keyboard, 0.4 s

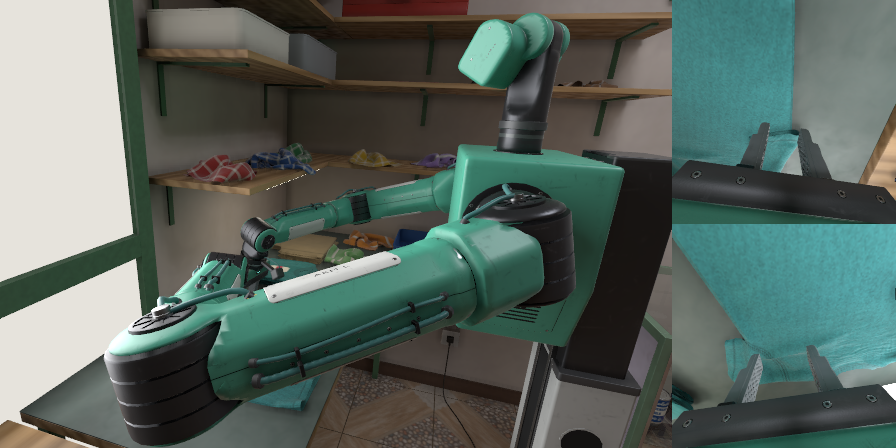R -229 502 922, -23 97 10, -42 0 -91, 54. L -222 500 669, -13 99 10, -42 4 -91, 35. Base. Camera 1387, 1 28 96, 100 -5 0

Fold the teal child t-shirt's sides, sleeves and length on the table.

R> d67 r12 s47 q3 l1 x4 L> a11 f2 w7 k2 e13 l1
